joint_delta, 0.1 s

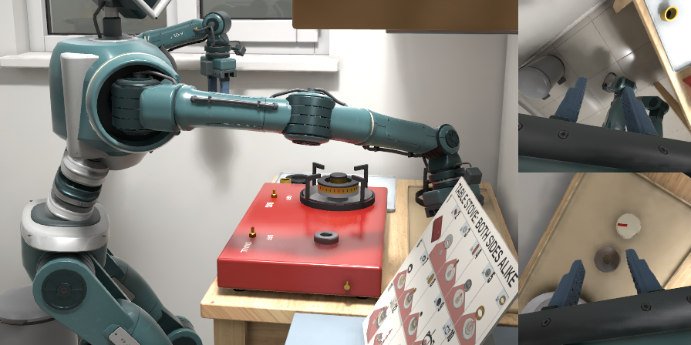R joints 88 30 -108 48 -101 74 -87, 638 -376 67, 13 -35 -93, -94 -33 0, 55. L joints 89 89 -70 120 -81 106 -128, 328 399 234, 0 1 -100, 33 -95 -1, 46. Torso joints 326. Base. Camera -94 -1648 602, 24 93 -26, 97 -25 -1

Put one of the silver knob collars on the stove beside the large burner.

R468486499469497472497500
